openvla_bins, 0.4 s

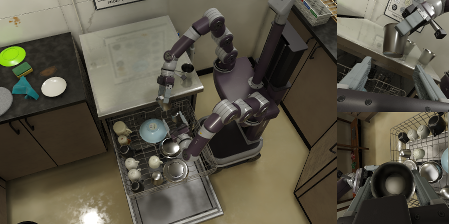R -28 -65 1563, -18 97 15, -37 -21 91, 73. L 23 33 1546, -37 -76 54, 89 -45 -2, 82. Base. Camera 2241, 0 -53 -85

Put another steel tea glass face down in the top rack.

128 128 128 128 128 128 172 122 116 132 135 127 129 222 128 128 128
